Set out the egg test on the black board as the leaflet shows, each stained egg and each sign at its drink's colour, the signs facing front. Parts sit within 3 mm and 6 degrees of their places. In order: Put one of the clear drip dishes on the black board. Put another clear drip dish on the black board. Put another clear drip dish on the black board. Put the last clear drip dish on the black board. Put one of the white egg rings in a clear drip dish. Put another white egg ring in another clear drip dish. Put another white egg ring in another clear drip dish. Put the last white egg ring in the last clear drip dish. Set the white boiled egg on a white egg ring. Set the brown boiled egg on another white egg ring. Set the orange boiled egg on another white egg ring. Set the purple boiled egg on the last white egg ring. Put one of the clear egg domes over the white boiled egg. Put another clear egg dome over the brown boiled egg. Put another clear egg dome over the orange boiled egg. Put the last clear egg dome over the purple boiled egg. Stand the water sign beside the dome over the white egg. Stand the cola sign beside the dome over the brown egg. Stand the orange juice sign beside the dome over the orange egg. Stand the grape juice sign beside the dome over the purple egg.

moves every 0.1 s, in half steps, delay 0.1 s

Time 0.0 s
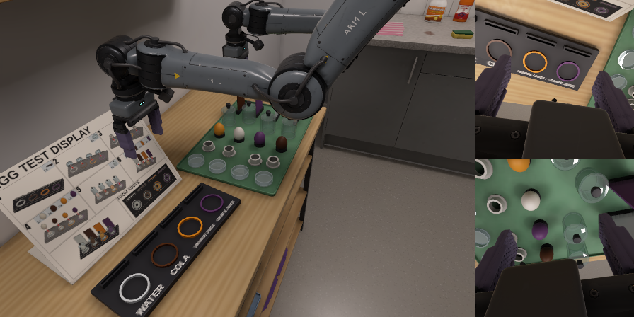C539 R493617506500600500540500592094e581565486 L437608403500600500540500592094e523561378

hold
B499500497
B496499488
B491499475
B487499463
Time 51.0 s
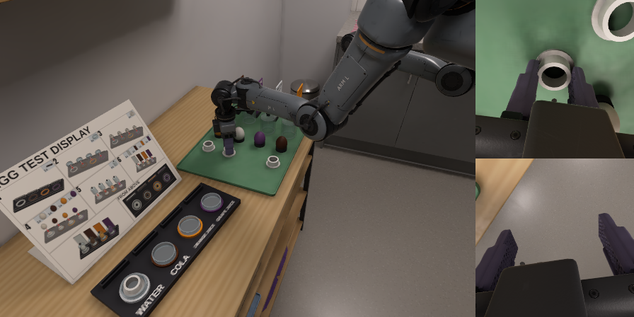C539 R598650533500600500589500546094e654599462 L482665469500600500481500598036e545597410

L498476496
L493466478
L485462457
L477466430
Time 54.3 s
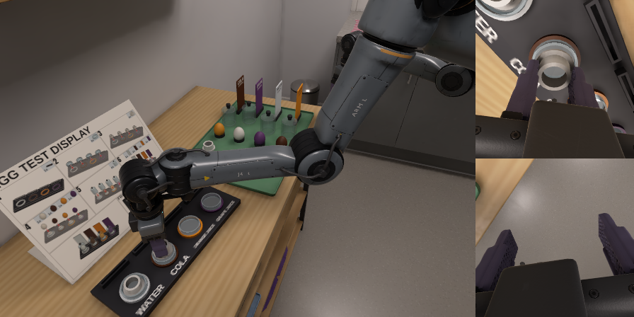C539 R598650533500600500589500546094e654599462 L446656361500600500474500596036e534600376

L500520500
L500518500
L500512500500500500512
L500506500
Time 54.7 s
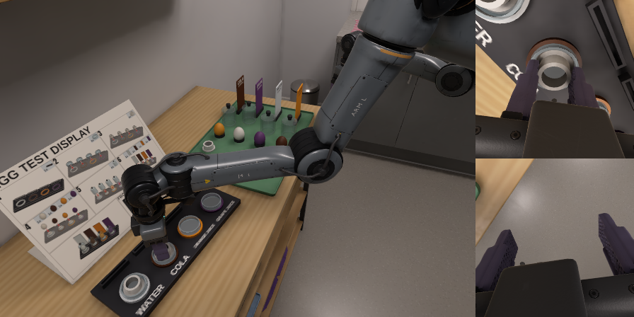C539 R598650533500600500589500546094e654599462 L446660362500600500473500596036e534600377

hold
L500502500
hold
hold
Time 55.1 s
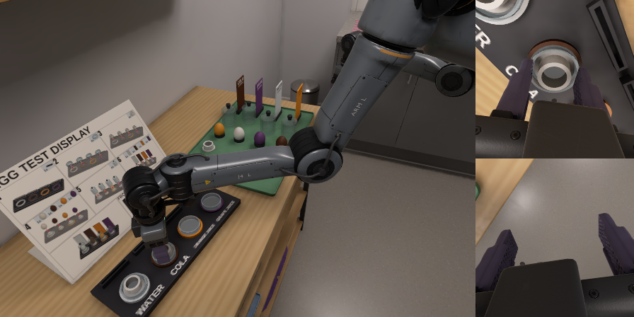C539 R598650533500600500589500546094e654599462 L446660362500600500473500596048e534600377

L500488500
L501476503500500500506
L502468516
L505466532
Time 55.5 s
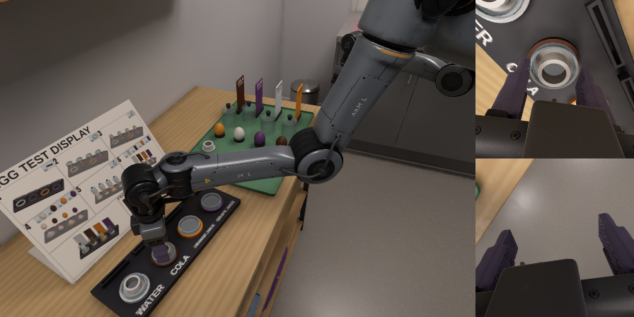C539 R598650533500600500589500546094e654599462 L446659362500600500474500596054e534600377

L510474562
L513484585
L515492601
L512496604
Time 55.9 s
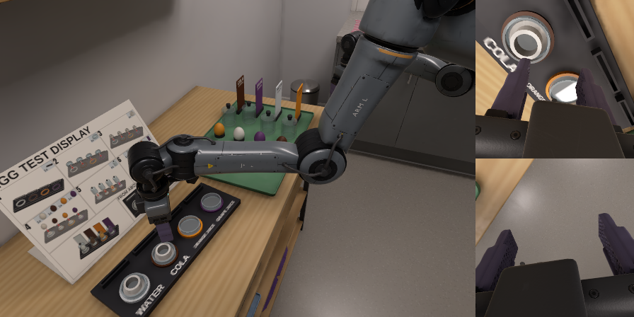C539 R598650533500600500589500546094e654599462 L448652374500600500473500596054e537601378

L514500605
L514502605
L514504605
L514504605
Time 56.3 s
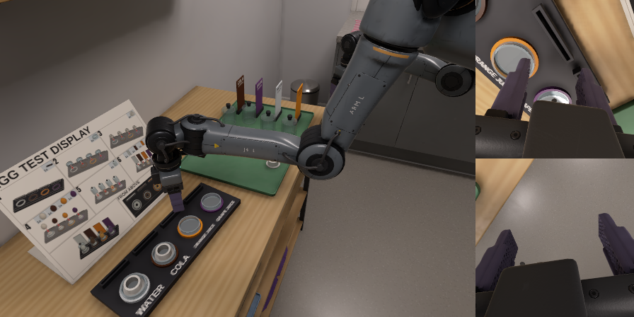C539 R598650533500600500589500546094e654599462 L451652398500600500473500596054e539601382

L515504604500498500500
L514504605
L514504605
L514504605
